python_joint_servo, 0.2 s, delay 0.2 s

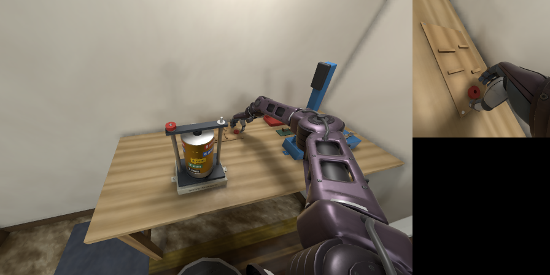R joints 89 52 -107 49 124 -45 -38, 620 -386 39, 0 1 -100, 92 39 0, 47, tips 12 10 104, 18 69 105, 4 69 106, -10 69 102, -24 71 92. Torso joints 573. Base. Head -20 42. Camera 130 -32 501, 70 -25 -67, -34 -94 0
arm.servo_j([1.561, 0.907, -1.867, 0.862, 2.162, -0.786, -0.664])
arm.gripper.move(0.047)
arm.move_thumb(0.012, 0.010, 0.104)
arm.move_index(0.018, 0.069, 0.105)
arm.move_middle(0.004, 0.069, 0.106)
arm.move_ring(-0.010, 0.069, 0.102)
arm.move_little(-0.024, 0.071, 0.092)
torso.move(0.573)
base.move(0.000, 0.000, 0.000)
head.move(-0.350, 0.733)

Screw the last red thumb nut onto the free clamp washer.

arm.servo_j([1.537, 0.898, -1.857, 0.846, 2.167, -0.773, -0.678])
arm.gripper.move(0.027)
arm.move_thumb(0.012, 0.022, 0.104)
arm.move_index(0.018, 0.057, 0.105)
arm.move_middle(0.004, 0.056, 0.105)
arm.move_ring(-0.010, 0.057, 0.102)
arm.move_little(-0.023, 0.060, 0.092)
